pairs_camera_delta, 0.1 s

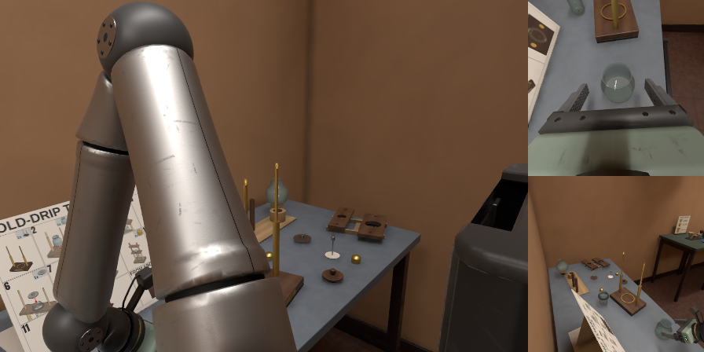R -161 297 678, 38 46 80, 87 13 -48, 104. Base. Camera 550, 0 -96 -27

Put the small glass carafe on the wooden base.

position x=+13 y=+26 z=+24 rotation rx=+0.0 ry=-0.1 rz=+0.0
